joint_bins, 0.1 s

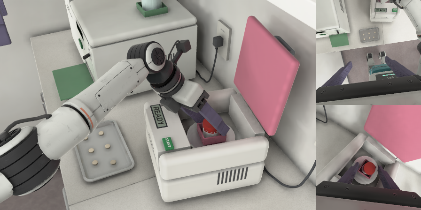R joints 108 -7 -115 30 -83 68 19, 745 -55 138, 56 -10 -82, 25 -93 29, 74. L joints 162 16 -121 66 -27 115 -135, 348 132 408, 0 0 -100, 0 -100 0, 128. Torso joints 285. Camera 416 -592 720, 26 72 -64, 93 -37 -4

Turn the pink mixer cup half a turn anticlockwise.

128 125 129 122 129 130 126 147 128 128 128 128 128 128 128 255 128
